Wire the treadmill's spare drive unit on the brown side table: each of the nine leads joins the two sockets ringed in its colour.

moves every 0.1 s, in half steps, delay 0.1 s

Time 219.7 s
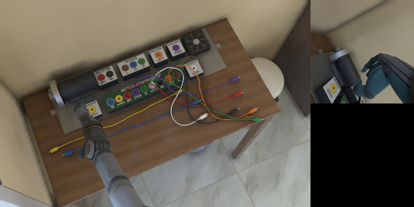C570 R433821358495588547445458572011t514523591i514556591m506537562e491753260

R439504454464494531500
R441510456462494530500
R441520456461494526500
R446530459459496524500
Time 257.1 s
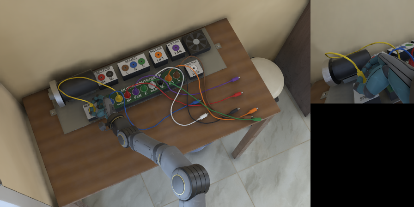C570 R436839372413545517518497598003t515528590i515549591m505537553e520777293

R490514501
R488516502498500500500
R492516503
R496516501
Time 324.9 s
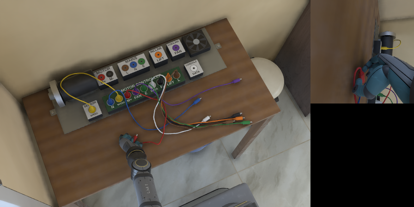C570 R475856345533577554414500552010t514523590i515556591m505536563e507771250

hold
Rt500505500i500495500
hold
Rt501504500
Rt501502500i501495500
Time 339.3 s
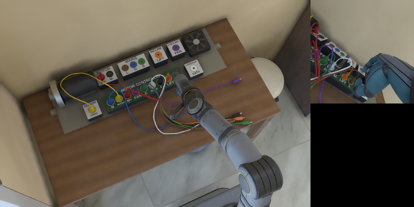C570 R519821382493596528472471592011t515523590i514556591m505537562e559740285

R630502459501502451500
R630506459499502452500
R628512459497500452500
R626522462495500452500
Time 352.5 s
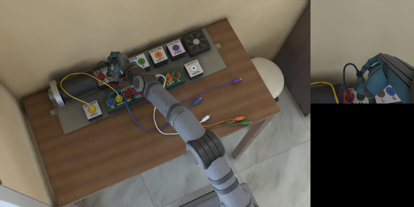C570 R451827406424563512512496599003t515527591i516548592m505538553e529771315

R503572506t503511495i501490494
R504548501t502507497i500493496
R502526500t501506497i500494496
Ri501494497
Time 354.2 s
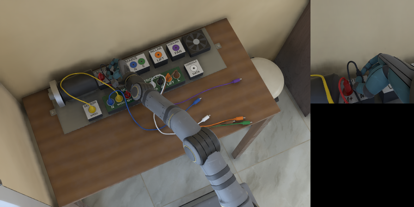C570 R450839407423562514516498599003t516527591i515548592m505538553e529779319

R502510500
R502508500
R504506499
R506506499t499507497
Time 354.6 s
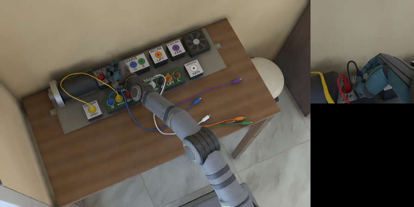C570 R451840407422562514516498599003t517527591i515548592m505538553e529780320

R506506499t499508496i502493496
R504506501t499509496i502492495
Rt500510495i502491494
Rt500511495i501490494
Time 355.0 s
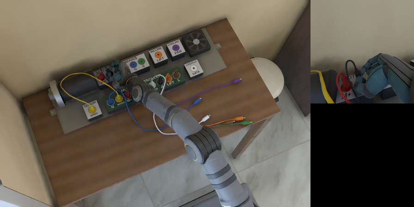C570 R451841406423562514516498599003t516528591i517547592m505538553e530780320

Rt501512494i501489493
Rt500513493i500488492
Rt501513493
R500498500t500509496i501493497
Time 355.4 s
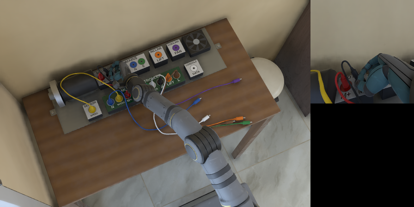C570 R451841407423562514516498599000t516533588i517542589m505538553e530780320

hold
Rt499498502i499502503m500499507
R502498502496498499500t499492501i498511502
R503498504491494495500t499489502i498514502m500500506
R501498506489490492500t499492501m500500504
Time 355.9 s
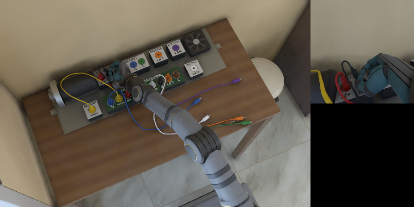C570 R451841407423562513515499599000t515530590i516548591m505537559e529780320

R501496506486486488500i499505500
R499494506484486488500m500499502
R501494506484486488500t500499500
R499496504484486488500
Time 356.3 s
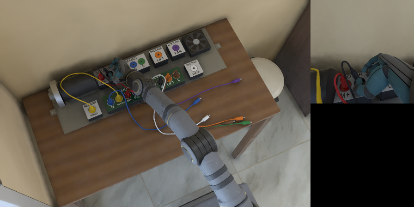C570 R451841407426568502508506599010t514524591i515555592m505537562e527783319

R499496504486486488500
R499496508486486488500
R499496508486488488500
R502498502488490490500
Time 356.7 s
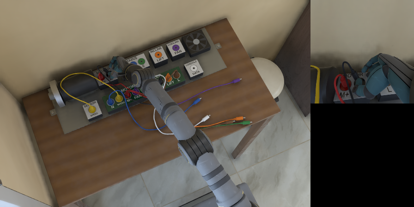C570 R451841408431572490501514599010t514523591i515555592m505536562e526793321

hold
hold
hold
R500498500498500500500
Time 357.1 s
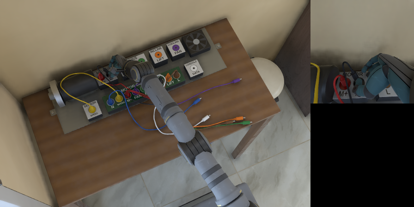C570 R451841408435574485498518598010t514523591i515555592m505536562e526798322

hold
hold
hold
hold
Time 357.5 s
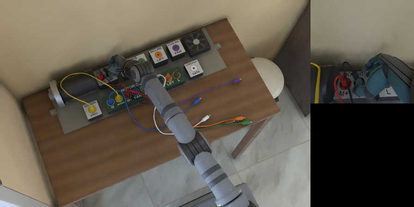C570 R451841408435574484498519598010t514523591i515555592m505536562e526801322

R498498500e502516502
R493498497e502526502
R493500497e502526502
hold
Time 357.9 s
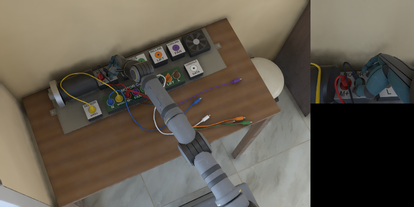C570 R450840407435574485498519598010t514523591i515555592m505536562e526804323

hold
hold
hold
R498498500506496497500e493484495
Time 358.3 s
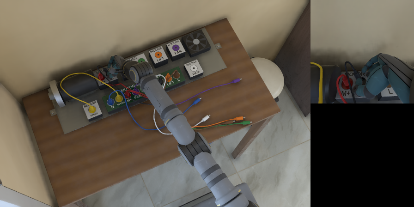C570 R450841407435574485498519598010t514523591i515555592m505536562e526804322

R496498499511494492500e487466492
R496498499515492492500
R496498499515492490500
R496498499515494490500
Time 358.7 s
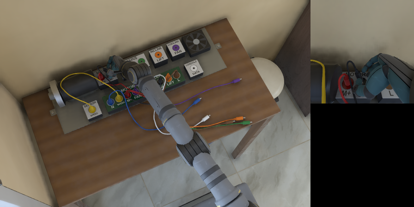C570 R449841407438578487495512599010t514523591i515555592m505536562e525798321

R494498499515494490500
R494498499515492490500
R496498501515492492500
R496498499
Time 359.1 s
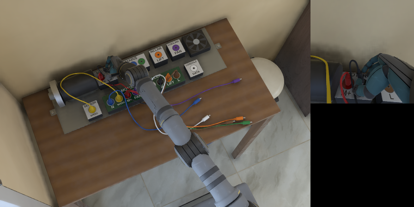C570 R448841407443582492491504600010t514523591i515555592m505536562e523797320

R498498498506498497500
hold
hold
hold
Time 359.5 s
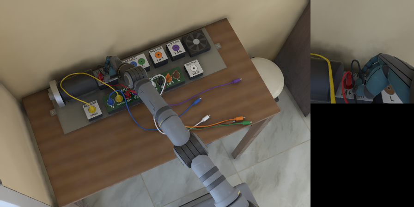C570 R448841407445583493490502600010t514523591i515555592m505536562e523795319

Rt500505500i500495500
hold
Ri501495500
Ri501495500
Rt500497500i500499500
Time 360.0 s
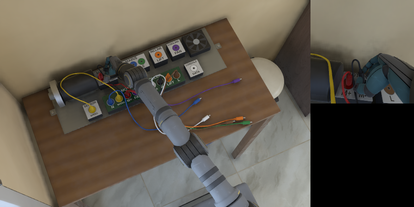C570 R448841407445583493490502600004t514527591i515551592m505536562e523795319

Rt501503498i501495498m500500499
Rt501509495i501491494m500500497
Rt501512494i502488493
Rt501512494m500500497
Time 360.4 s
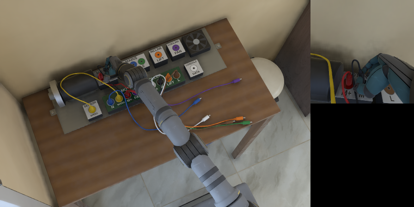C570 R448841407445583493490502600003t515527590i516548591m505536560e523795319

Rm500500497
Rt501513494i499490495
Rm500500497
hold
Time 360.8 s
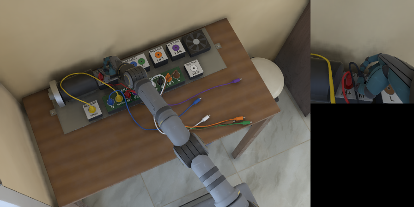C570 R448841407445583493491502600001t513528590i519547591m505536557e523795319

hold
R502492500500500502500m500500498
R502486500499502506500
R504482499496510515500
